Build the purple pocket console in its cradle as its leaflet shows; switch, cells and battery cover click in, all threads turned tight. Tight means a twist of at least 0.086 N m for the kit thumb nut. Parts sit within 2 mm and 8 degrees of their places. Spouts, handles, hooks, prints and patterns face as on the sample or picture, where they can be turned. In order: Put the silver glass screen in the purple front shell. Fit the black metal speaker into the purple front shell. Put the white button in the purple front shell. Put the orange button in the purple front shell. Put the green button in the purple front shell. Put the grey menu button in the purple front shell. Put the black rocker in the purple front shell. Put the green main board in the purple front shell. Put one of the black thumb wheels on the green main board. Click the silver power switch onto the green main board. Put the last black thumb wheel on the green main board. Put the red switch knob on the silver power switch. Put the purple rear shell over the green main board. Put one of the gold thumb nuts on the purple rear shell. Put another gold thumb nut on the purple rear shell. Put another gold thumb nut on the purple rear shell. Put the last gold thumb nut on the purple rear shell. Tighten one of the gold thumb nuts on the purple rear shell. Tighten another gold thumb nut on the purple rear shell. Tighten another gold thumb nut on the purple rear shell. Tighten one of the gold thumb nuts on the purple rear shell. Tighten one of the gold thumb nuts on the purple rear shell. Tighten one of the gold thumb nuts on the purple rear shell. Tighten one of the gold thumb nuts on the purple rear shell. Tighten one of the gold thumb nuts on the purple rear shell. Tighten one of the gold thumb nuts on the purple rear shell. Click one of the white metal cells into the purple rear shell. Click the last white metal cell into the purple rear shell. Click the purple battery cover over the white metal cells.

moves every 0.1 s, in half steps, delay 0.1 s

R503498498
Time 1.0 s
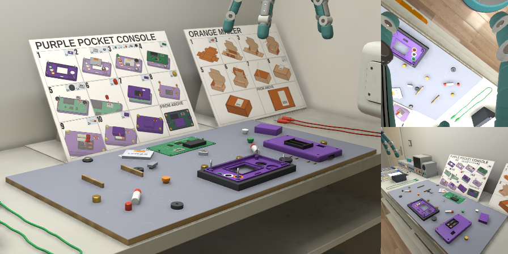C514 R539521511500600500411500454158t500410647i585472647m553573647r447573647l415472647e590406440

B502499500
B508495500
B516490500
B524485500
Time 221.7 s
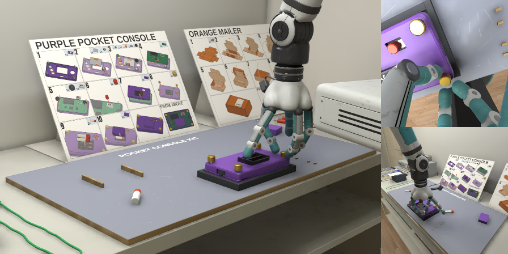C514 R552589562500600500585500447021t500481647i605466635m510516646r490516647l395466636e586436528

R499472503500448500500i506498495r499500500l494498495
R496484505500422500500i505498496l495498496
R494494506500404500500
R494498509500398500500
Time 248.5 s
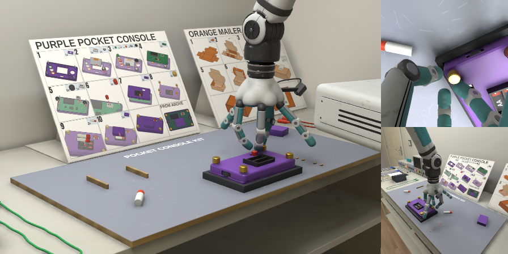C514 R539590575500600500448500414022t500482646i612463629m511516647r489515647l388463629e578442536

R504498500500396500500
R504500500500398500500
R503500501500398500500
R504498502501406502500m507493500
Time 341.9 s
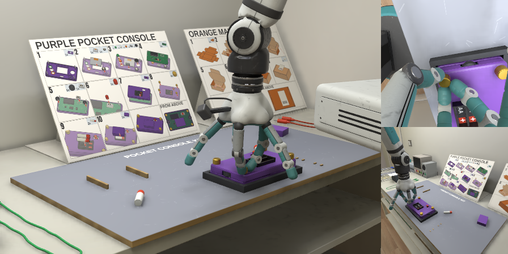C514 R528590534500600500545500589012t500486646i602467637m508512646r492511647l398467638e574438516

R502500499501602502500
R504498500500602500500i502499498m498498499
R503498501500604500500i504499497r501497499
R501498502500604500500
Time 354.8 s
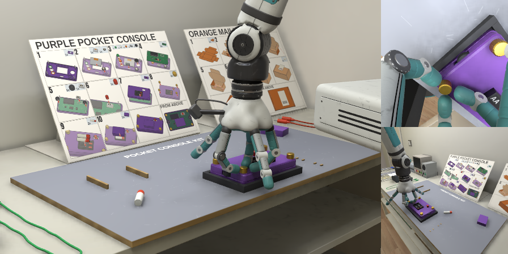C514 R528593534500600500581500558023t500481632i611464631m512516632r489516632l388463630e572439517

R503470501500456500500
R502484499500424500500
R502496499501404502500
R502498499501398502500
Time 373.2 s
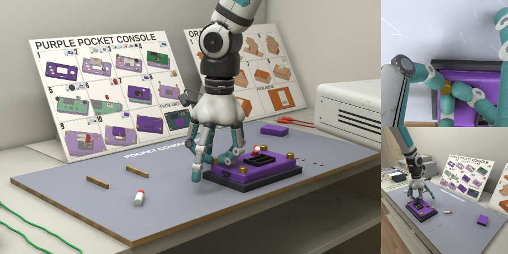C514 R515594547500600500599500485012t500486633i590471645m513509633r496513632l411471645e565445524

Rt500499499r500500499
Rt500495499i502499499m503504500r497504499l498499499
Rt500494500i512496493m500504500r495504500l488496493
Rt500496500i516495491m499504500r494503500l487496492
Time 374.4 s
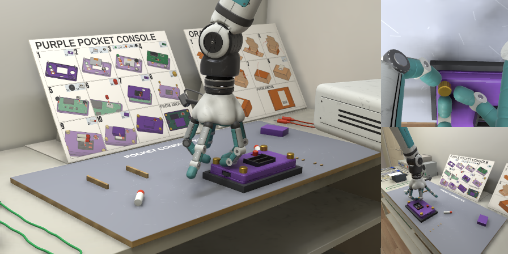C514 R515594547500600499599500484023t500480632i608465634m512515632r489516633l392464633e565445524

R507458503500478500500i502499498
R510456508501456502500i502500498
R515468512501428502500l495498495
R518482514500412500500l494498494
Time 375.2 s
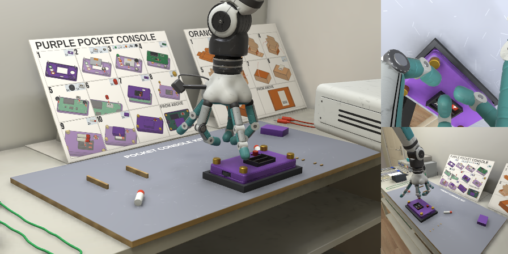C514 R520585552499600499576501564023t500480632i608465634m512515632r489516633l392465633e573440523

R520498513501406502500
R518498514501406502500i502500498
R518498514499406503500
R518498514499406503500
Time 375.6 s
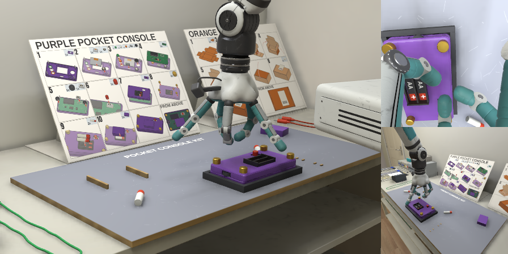C514 R524585555499600498516502599023t500480632i608465633m512515632r489516633l392465633e575439524

R518498514502406503500i503499498
R518500514502406503500
R518498514500406504500i504499497
R520498516500406504500i505498496
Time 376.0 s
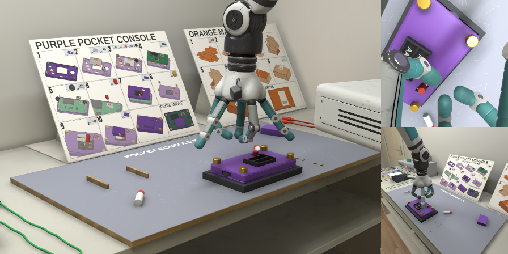C514 R527585558498600497448501586023t500480632i608465633m512515632r489516633l392465633e577439526

R520498516502406503500
R518498514502408503500
R518498514502408503500
R518500514502406503500
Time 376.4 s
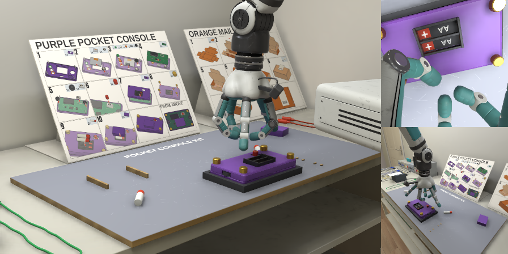C514 R531585562497600496405499532023t500480632i612464630m512515632r489516633l392465633e579439528

R518500514500406504500
R518498514501406506500
R521498515503406505500
R520498513503406505500
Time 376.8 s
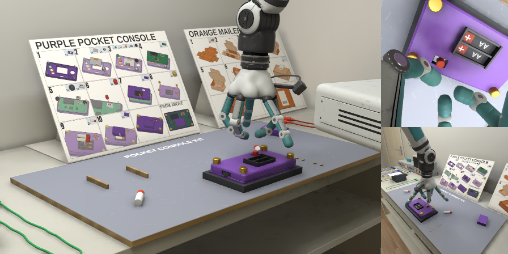C514 R534585565497600495407495463023t500480632i613463629m512515632r489516633l392465633e580439530

R518498514501408506500
R518498514501408506500
R518498514503406505500
R518498514504406507500
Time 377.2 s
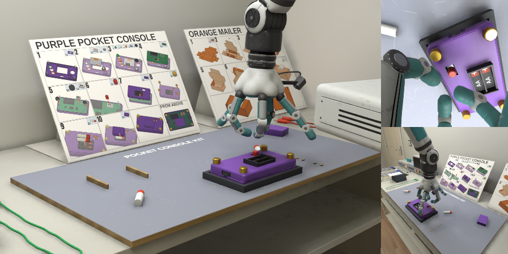C514 R537585568496600494445493417023t500480632i613463629m512515632r489516633l392465633e582439531

R518502514504408507500
R520512513503412505500
R516520511503424505500
R510522508500450504500
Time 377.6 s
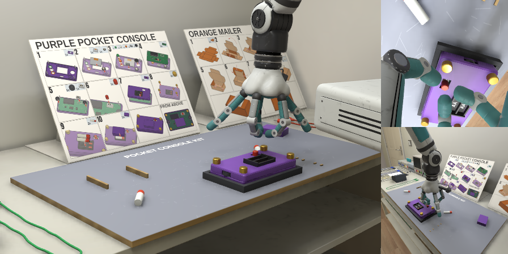C514 R541586571496600494519495402023t500480632i613463629m512515632r489516633l392465633e583439533

R507520503501474502500
R504512500501490502500
hold
R503498501500500500500
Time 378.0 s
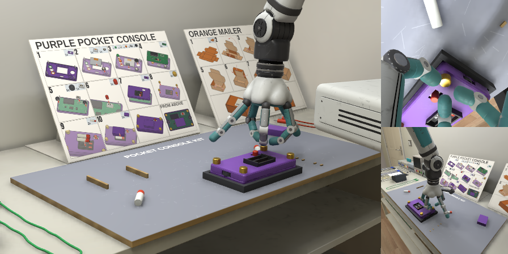C514 R543590573496600493543496410023t500480632i613463629m512515632r489516633l392465633e581441537

hold
hold
R502506499
R502514499
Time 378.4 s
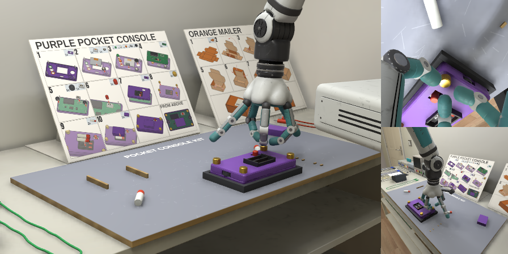C514 R543590573496600493543496410023t500480632i613463629m512515632r489516633l392465633e581441537

R502516499
R502514499
hold
hold
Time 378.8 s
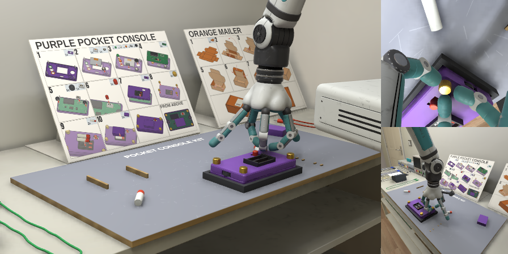C514 R543593573496600493543496410023t500480632i613463629m512515632r489516633l392465633e579443539

hold
Rt500503500m498498500r502497500
Rt500505500m497496500r503496500
Rr503496500
Rt500505500m497496500r503496500
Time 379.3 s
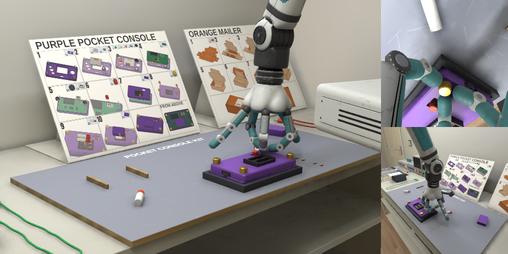C514 R543594573496600493543496410019t500483632i613463629m510514633r490514633l392465633e579443539

Rt500504500m497496500r500499500
Rt500505500m499500500
Rt500504497i499500501m497496496r503495496l496499496
Rt500512489i496502504m492489489r509488489l499499499
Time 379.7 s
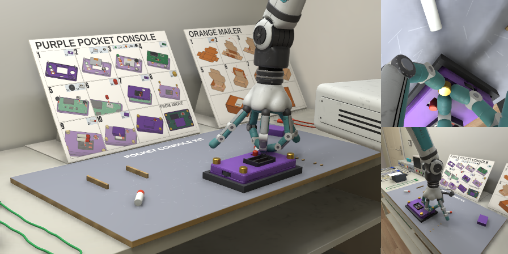C514 R543594573496600493543496410012t500487633i613463629m509512634r491512634l392465633e579443539

Rt500516484i494502505m489485485r512484485l502501502
Ri494502505l505501504
Rt500517484i494502505m488485485l505502504
R503498501500502500500i494502505r512485485l505502504
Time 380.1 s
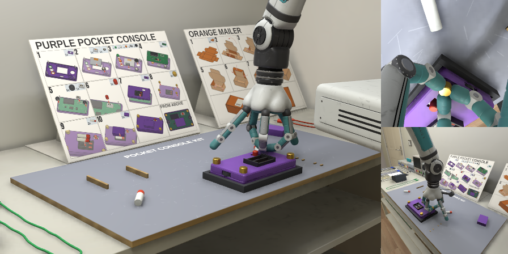C514 R543594573496600493543496410010t500488632i608465633m508511632r492511632l394465635e579443539

R503498501500508500500t500518483i494502504l504501503
R504498500500514500500t500519482i494502504m487484483r513484483l503501502
R504498500499532498500t500521479i494502504m485482480r514482481
R504498500498562497500t500522477i493502504m485481479r515481479
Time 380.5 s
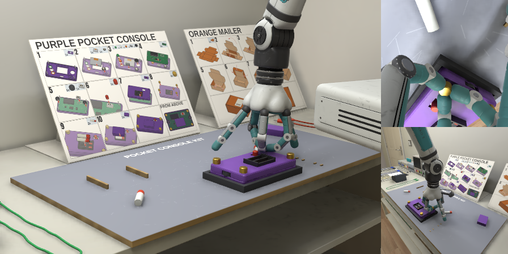C514 R542594573496600494536496407010t500488632i600468639m509511632r492511633l400467640e579443539

R504498500495582496500i493502504l502501501
R504498500494590494500i493502504m484481478l503501502
R504498500496590493500i494502503l504501502
R504498500496590493500
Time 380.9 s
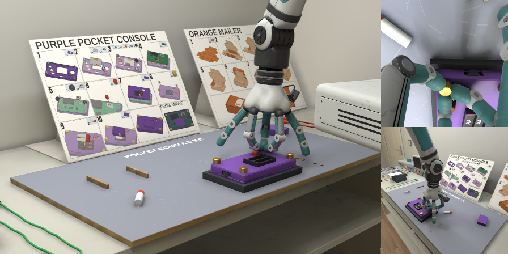C514 R542594573495600493477492403010t500488632i592470644m509511633r493511633l402468641e579443539

R504498500496590493500
R504498500496590493500m483481477l503501502
R503498498495590496500
R503498498495590496500
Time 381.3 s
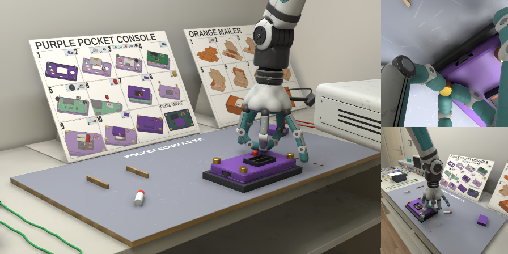C514 R543594573496600494421493439010t500488632i589471645m509511633r493511633l406469643e579443539

R503498498495568496500
R503500498498532497500
hold
hold
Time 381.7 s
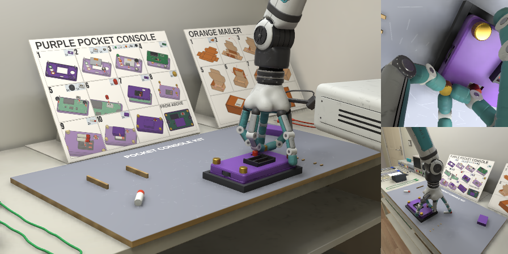C514 R543594573496600494403494475010t500488632i589471645m509510633r493511633l407470644e579443539

hold
Rt500512489m490490489r508490490
Rt500500501m500499500r500499500
Rt500499500m500501500r500501500
Rt500499500m500501500
Rt500499499m501501499r500500499
Rt500499499r499500499
Rt500495500i502499499m503504500r497504500l499500499
Rt500493500i512496494m503506500r496505500l490497493
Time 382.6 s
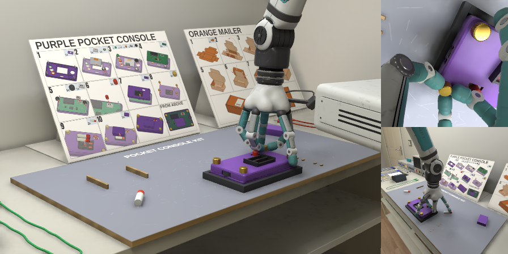C514 R543594573496600493404494474014t500486632i589471645m510512633r492513633l407470644e579443539

Rt500495500i513496492m503506500l485495490
Rt500498500i513496492m502505500r499501500l485495489
R502498499i511497492m501504501l489496491
Ri511497491
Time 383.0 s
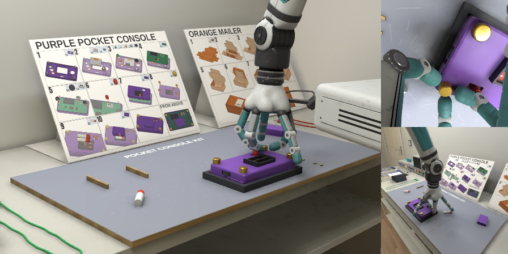C514 R543594573496600493404494474025t500480632i603467637m512517632r488517633l393465634e579443539

Rl498499498
Ri505498496
R503494501m500500501
R503486501l497499497
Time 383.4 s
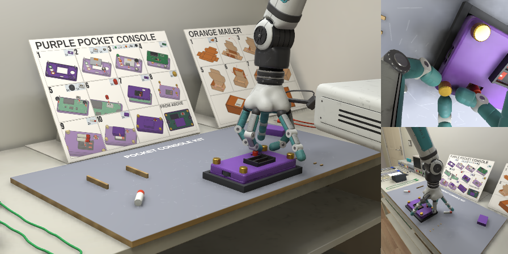C514 R543594573496600493404494474025t500480632i612464630m512518632r489516633l394465635e579443539

R502476499500494500500m499498500
R503468498501480502500
R502472499502454503500m499498500
R502484499503424505500
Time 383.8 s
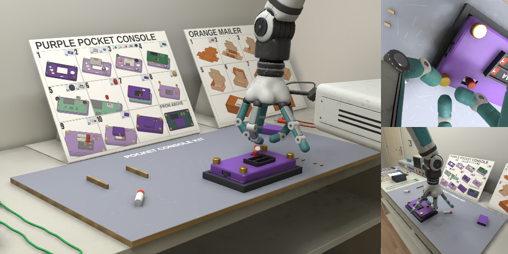C514 R543589573496600494407494464024t500480632i613463629m512517633r489516633l394465636e582441536

R502494499504406507500
R502498499504400507500
R503498501504398507500
R503498501504396507500
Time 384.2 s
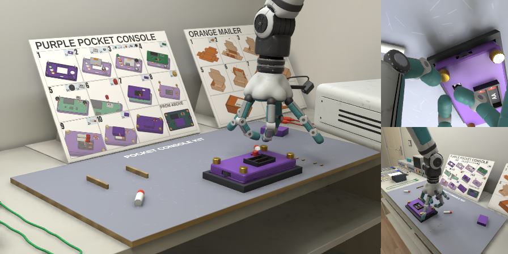C514 R543588573496600494453492412023t500480632i613463629m511516633r489516633l394465636e583440535

R502498499504398507500
R502500499504404507500
R502502499504416507500
R503508498503442505500
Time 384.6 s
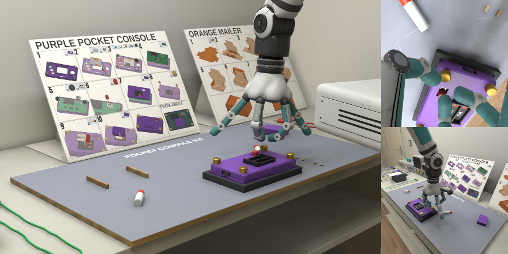C514 R543588573496600493524495403023t500480632i613463629m511516633r489516633l394465636e583440535

R503512498501470502500
R502510499
R501502502500498500500
hold
